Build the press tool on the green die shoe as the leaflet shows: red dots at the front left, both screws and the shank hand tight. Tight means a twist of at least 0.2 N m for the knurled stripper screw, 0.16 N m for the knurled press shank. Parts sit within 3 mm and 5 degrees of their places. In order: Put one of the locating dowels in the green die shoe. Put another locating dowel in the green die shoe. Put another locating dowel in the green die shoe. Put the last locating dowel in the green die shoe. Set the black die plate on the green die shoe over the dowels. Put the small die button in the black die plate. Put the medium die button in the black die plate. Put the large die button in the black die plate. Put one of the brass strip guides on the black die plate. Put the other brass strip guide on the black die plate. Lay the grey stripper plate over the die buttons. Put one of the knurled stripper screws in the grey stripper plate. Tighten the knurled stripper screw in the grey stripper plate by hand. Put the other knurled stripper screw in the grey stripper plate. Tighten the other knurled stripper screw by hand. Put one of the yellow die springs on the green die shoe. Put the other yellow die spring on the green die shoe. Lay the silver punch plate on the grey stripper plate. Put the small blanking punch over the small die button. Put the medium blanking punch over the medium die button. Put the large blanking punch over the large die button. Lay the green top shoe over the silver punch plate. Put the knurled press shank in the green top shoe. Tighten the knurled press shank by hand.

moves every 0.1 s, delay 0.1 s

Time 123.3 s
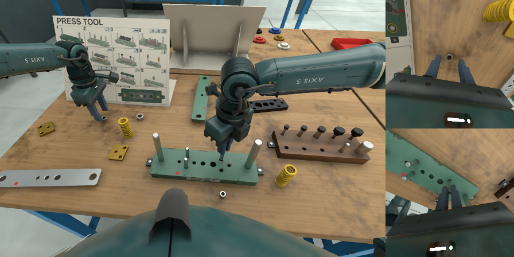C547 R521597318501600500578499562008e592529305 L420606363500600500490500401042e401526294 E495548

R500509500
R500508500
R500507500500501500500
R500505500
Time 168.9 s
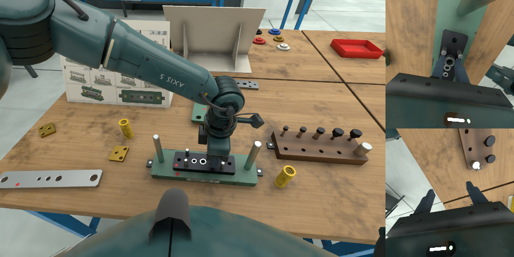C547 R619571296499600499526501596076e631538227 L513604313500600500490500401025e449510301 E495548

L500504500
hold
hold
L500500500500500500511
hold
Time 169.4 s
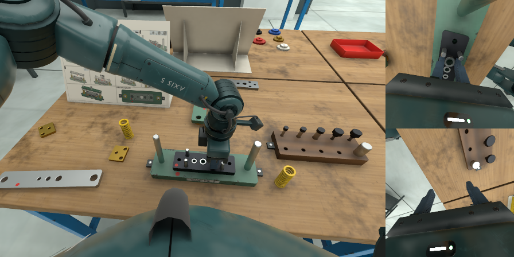C547 R619571296499600499526501596076e631538227 L513605313500600500490500401025e450512302 E495548

hold
hold
hold
hold
L500493500
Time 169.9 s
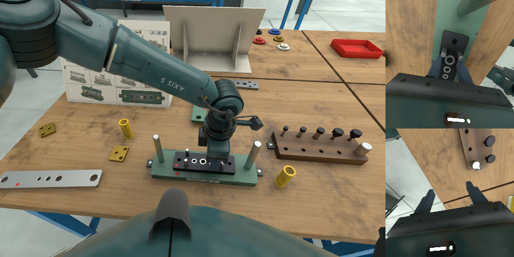C547 R619571296499600499526501596076e631538227 L513605313500600500490500401036e450512302 E495548

L500485500500500500540
L500475500
L499470500
L494474500500499500500
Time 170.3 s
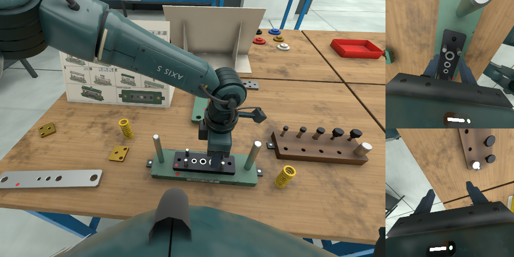C547 R619571296499600499526501596076e631538227 L513597313500600500490500401052e448508301 E495548

L486484501500498500500
L474494503500496500500e478489496
L462500503500495500500e470490495
L454502504500494500500e462492494
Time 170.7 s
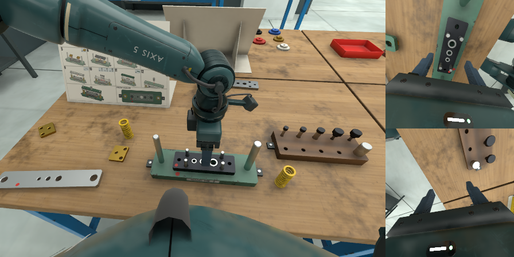C547 R618571296499600499526501596076e631538227 L505592314500600500494500400076e441503299 E495548

L449503505500493500500e458495493
L448503505499493500500e458496490
L447504504499492500500
L447503505500492501500
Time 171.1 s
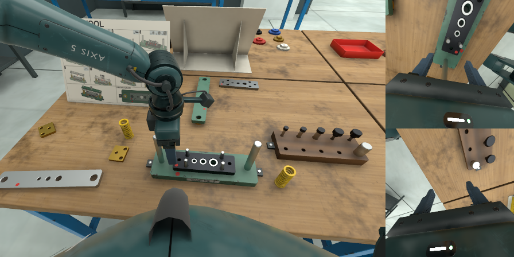C547 R619571296499600499526501596076e631538227 L480593316501600500506500400076e419500294 E495548

L447503506500493501500
L448503506500493500500e454512483
L449503507500492500500e450524482
L448503509500492501500e455524480
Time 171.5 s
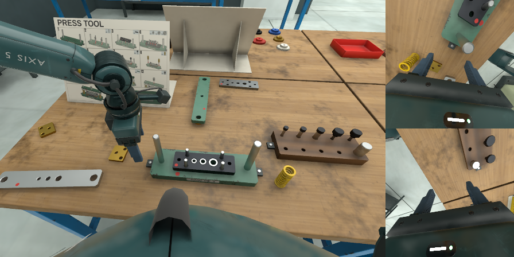C547 R618571296499600499526501596076e631538227 L458594319501600500517500401076e399505287 E495548

L448504511500493501500e461523478
L449503513500493500500
L448503514500492500500e472519478
L449503515500492501500e477518480
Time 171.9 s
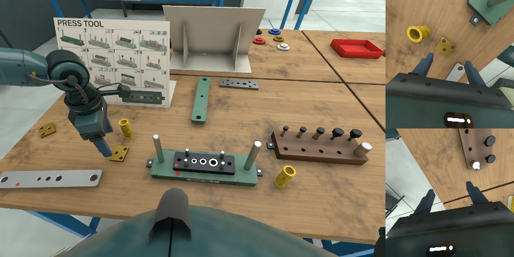C547 R619571296499600499526501596076e631538227 L439595324501600500526500404076e387512280 E495548

L449504516500492501500
L451503518500493500500
L451503518500493500500
L451503520500492501500
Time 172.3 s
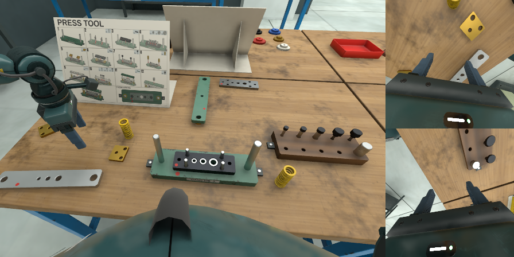C547 R619570296499600499526501596076e631538227 L414597333501600500538500408076e377519271 E495548

L451503521500492501500
L451503522500493500500
L452503522501493500500e503504506
L453503522501493501500
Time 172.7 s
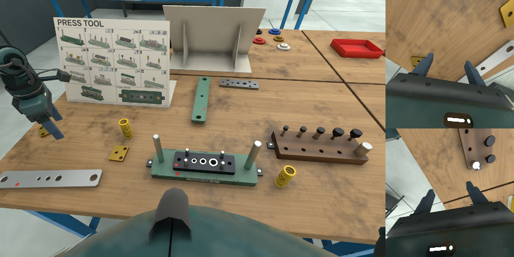C547 R619570296499600499526501597076e631538227 L393598343501600500549499413076e377522272 E495548

L453503522500493501500
L457503520500493500500
L464503517501494500500
L476509511501496501500
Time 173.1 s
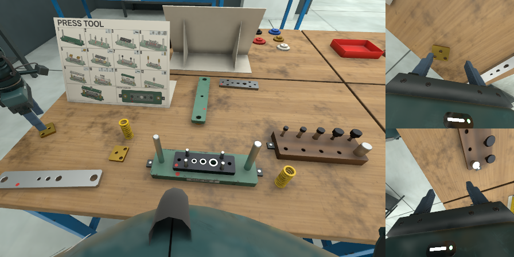C547 R619571296499600499526501597076e631538227 L375600351501600500557499418076e382527278 E495548

L487515507500498501500
L494518504
L498516501
L500509500
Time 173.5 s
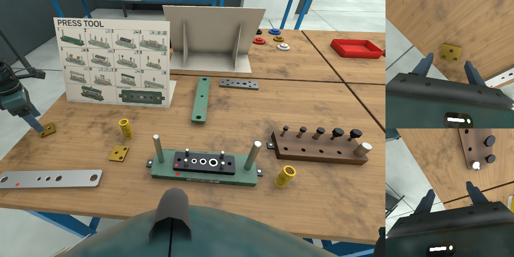C547 R619571296499600499526501596076e631538227 L371606353501600500559499419076e384532282 E495548

hold
hold
hold
hold
L500504500
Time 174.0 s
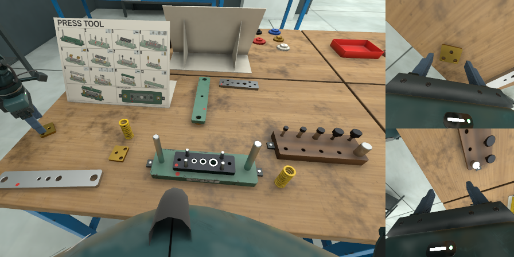C547 R619571296499600499526501596076e631538227 L371607353500600500559500419076e384532282 E495548

L500509499
L501514499
L501516499500499500500
L501513500
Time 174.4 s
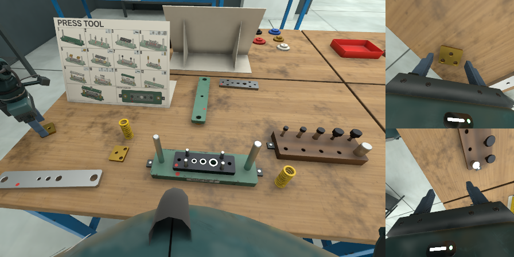C547 R619571296499600499526501597076e631538227 L372612353500600500559500419076e385535282 E495548

L500509500
hold
hold
L500500500500500500460
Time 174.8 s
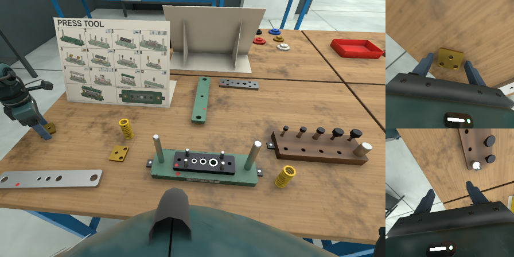C547 R619571296499600499526501597076e631538227 L372615353501600500559500420076e385536283 E495548

L500500500500500500460
L500500500500500500460
L500500500500500500460
L500500500500500500460
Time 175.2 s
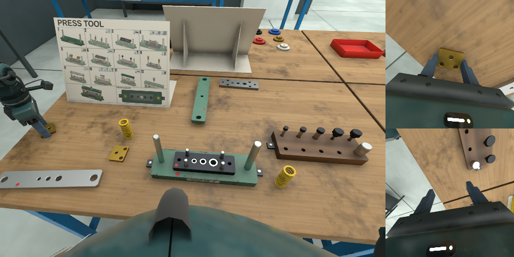C547 R619571296499600499526501597076e631538227 L372615353501600500559500420054e385536283 E495548

L500500500500500500490
L500500500500500500490
L500500500500500500490
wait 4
L500493500
L500484500
L500469500
L503460500
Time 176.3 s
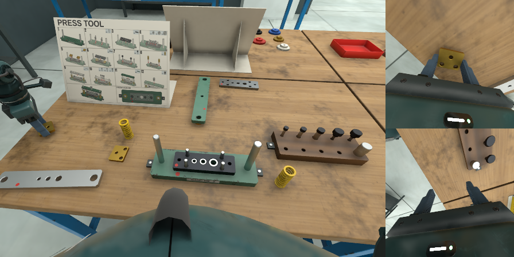C547 R619571296499600499526501596076e631538227 L372612353500600500559500420054e385534282 E495548

L514461501500502500500
L527469502500504500500
L540481503500505500500e502482499
L549491503500506500500e506485504
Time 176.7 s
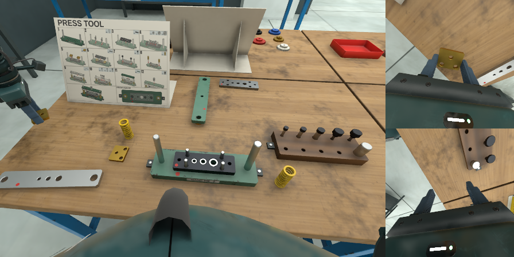C547 R619571296499600499526501596076e631538227 L377596353500600500557500418054e383526279 E495548

L553497503500507500500
L555497503500507500500
L556497504500507499500
L555497504500508499500
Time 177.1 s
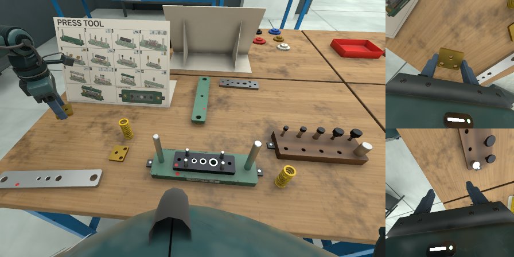C547 R619570296499600499526501597076e631538227 L400593354500600501549501413054e386521282 E495548

L555497503500508500500
L555497501500507500500
L555497499500507500500e521493515
L554497497500507499500e523491515
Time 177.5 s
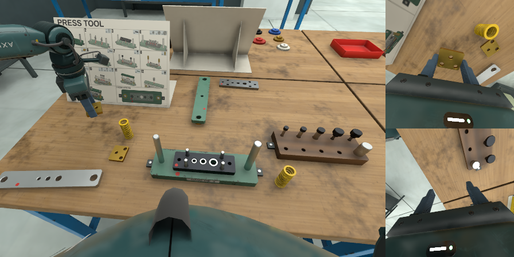C547 R619571296499600499526501596076e631538227 L424592355500600500539500408054e393519288 E495548

L555496494500508499500e523493514
L555496491500508500500
L553497488500507500500
L553497486500507500500
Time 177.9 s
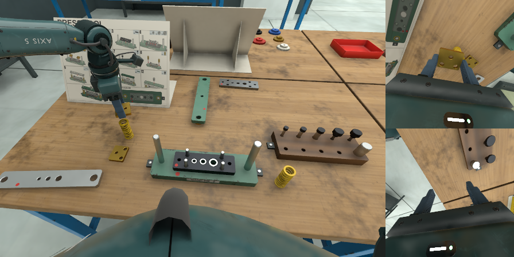C547 R619571296499600499526501596076e631538227 L450591351500600500527500404054e406516295 E495548

L552497483500508500500
L551497480500508500500
L550497477500507499500
L549496475500507499500e527492507
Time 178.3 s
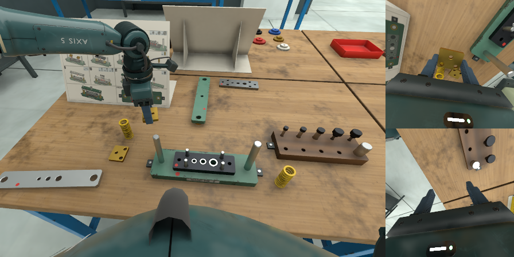C547 R619571296499600499526501596076e631538227 L472590343500600500515500401054e416514299 E495548

L547497473499507500500
L547497471500507500500
L547497471500507500500
L547496471500508500500
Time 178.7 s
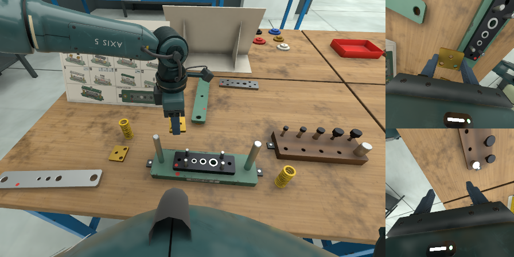C547 R619571296499600499526501597076e631538227 L493589331500600500505500400054e429511301 E495548

L546497472500507499500
L545497472500507499500
L542497474500507500500
L536499478500505500500e532498498
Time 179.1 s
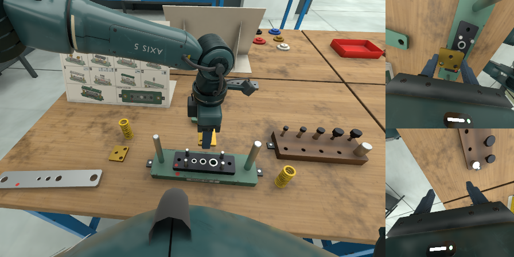C547 R619571296499600499526501596076e631538227 L512588318500600500494500400054e444511302 E495548

L525506484499504500500
L513513491
L505517497500501499500
L501515499
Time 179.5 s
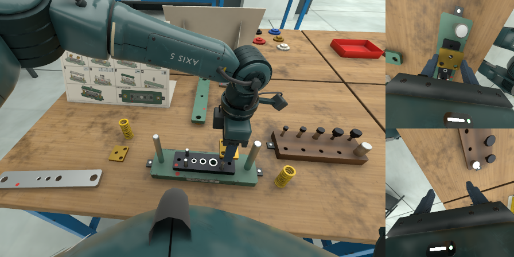C547 R618571296499600499526501597076e631538227 L521592312499600499489499401054e451513302 E495548

L500509500
hold
hold
hold
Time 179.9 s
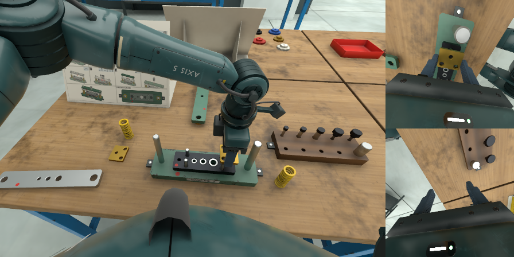C547 R619571296499600499526501597076e631538227 L521595312500600500489500401054e451514302 E495548

hold
L500503499
L500506499
L500508499
L501508500500499500500
L501508500
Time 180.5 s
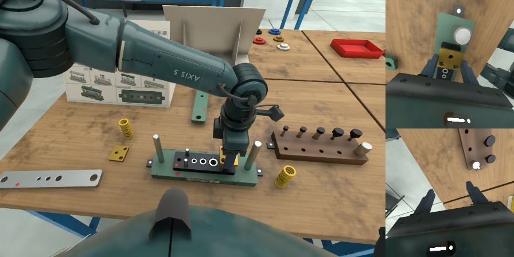C547 R619571296499600499526501596076e631538227 L521598312500600500489500401054e452516302 E495548

L500507500
hold
hold
hold
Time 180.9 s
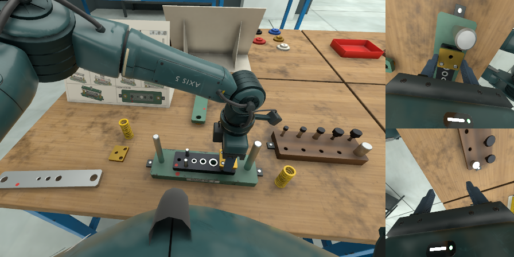C547 R619571296499600499526501596076e631538227 L522600312500600500490500401054e452517303 E495548

L500505500
L500511500
L500513500
L500511500
